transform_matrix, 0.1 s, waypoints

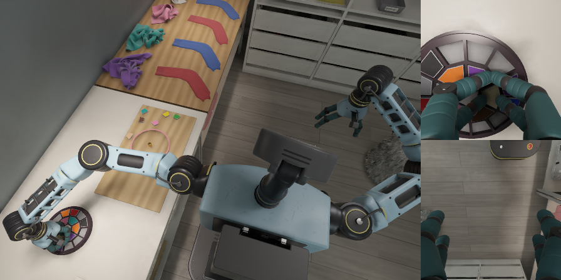R 412 -211 1091, 0 0 -100, 0 100 0, 112, tips 19 -66 131, 19 66 131, -19 66 131, -19 -66 131. L -197 655 814, -1 -8 -100, -99 14 0, 0, tips 19 5 128, 19 -5 128, -19 -13 130, -19 14 130. Base. Camera -174 102 1791, 49 12 -86, 28 -96 2
right matrix: -1.000 0.000 -0.002 0.412 0.000 1.000 -0.001 -0.211 0.002 -0.001 -1.000 1.091; gripper: 0.112; thumb: 0.019 -0.066 0.131; index: 0.019 0.066 0.131; middle: -0.019 0.066 0.131; ring: -0.019 -0.066 0.131
left matrix: -0.143 -0.990 -0.014 -0.197 -0.986 0.143 -0.082 0.655 0.083 0.002 -0.997 0.814; gripper: 0.000; thumb: 0.019 0.005 0.128; index: 0.019 -0.005 0.128; middle: -0.019 -0.013 0.130; ring: -0.019 0.014 0.130
base: 0.000 0.000 0.000

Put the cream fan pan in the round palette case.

right matrix: -1.000 -0.001 -0.001 0.412 -0.001 1.000 0.000 -0.212 0.001 0.000 -1.000 1.091
left matrix: -0.142 -0.990 -0.013 -0.196 -0.986 0.143 -0.083 0.655 0.084 0.001 -0.996 0.813; thumb: 0.019 -0.003 0.123; index: 0.019 0.010 0.118; middle: -0.019 0.007 0.119; ring: -0.019 -0.007 0.119
base: 0.001 0.000 0.001
